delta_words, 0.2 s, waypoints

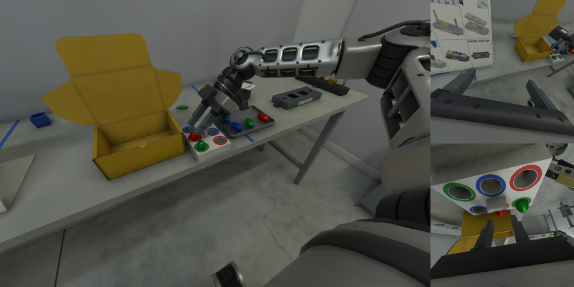R -57 264 369, -63 71 -31, 48 5 -87, 37. L -411 118 -26, 0 58 82, 100 -2 2, 110. Base. Head -28 42. Camera 336, 0 67 74, 100 0 0

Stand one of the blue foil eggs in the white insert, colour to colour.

R right 2 up 14 away 1 tipaway 8 ccw 8 tipleft 4 L right 0 B500500500
